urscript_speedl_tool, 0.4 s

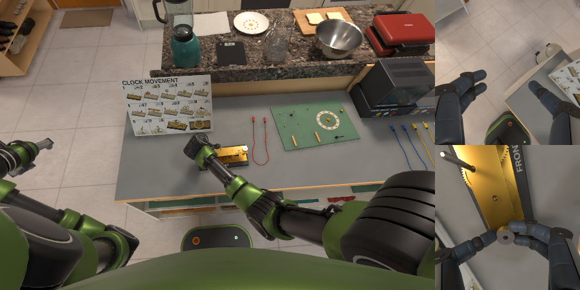R -71 912 403, 0 100 0, -7 0 -100, 18, tips 0 -23 129, 12 10 131, -12 15 131. L -558 588 253, -41 84 36, 66 0 75, 67, tips 0 43 145, 12 -41 147, -12 -41 147. Base. Camera 983, 0 90 45, 100 0 0

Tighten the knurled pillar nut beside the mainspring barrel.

speedl(in_tool([0.000, 0.001, 0.001, 0.00, 0.00, 0.31]), a=5) # right
rq_move(254) # right
set_thumb([0.000, 0.016, -0.009]) # right
set_index([0.000, -0.013, -0.007]) # right
set_middle([0.000, -0.011, -0.007]) # right
speedl(in_tool([0.000, 0.000, 0.000, 0.00, 0.00, 0.00]), a=5) # left
rq_move(121) # left
set_thumb([0.000, 0.000, 0.000]) # left
set_index([0.000, 0.000, 0.000]) # left
set_middle([0.000, 0.000, 0.000]) # left
set_base([0.000, 0.000, 0.000])
